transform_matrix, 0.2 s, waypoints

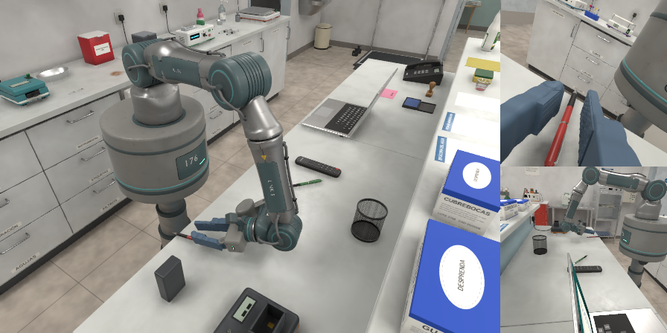R 351 -200 950, -93 -25 -26, -29 95 12, 23. Camera 802 -647 1613, -43 68 -59, 84 54 0
matrix: -0.217 -0.289 -0.932 0.351 -0.182 0.950 -0.252 -0.200 0.959 0.115 -0.259 0.950; gripper: 0.023

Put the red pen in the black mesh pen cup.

matrix: -0.218 -0.290 -0.932 0.349 -0.182 0.950 -0.253 -0.201 0.959 0.115 -0.260 0.946
